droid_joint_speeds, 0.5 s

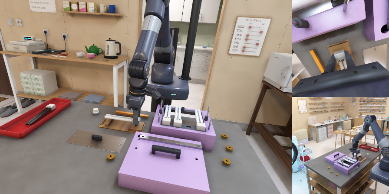R joints 8 46 95 0 39 -98, 486 -57 916, 0 0 -100, 100 1 0, 30. Torso joints 591. Base. Camera 1094 84 1290, -91 -16 -39, -20 98 6

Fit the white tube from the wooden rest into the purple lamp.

[-0.20, -0.39, -0.11, 0.00, 0.49, 0.83, 0.79, 0.000, 0.000, 0.000, 0.000]
